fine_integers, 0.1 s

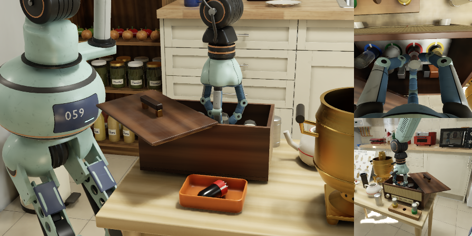R 473 107 822, 0 -1 -100, 100 -1 0, 22, tips 0 -16 146, 19 11 146, -16 10 146. Base. Camera 1137 -675 1209, -67 65 -35, 70 71 -3
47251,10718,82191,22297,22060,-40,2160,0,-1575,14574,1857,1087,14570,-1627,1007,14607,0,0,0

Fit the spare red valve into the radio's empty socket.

47253,10718,81191,22288,22063,-24,612,0,664,13288,-1185,-568,12567,1451,-631,12407,-8,14,0
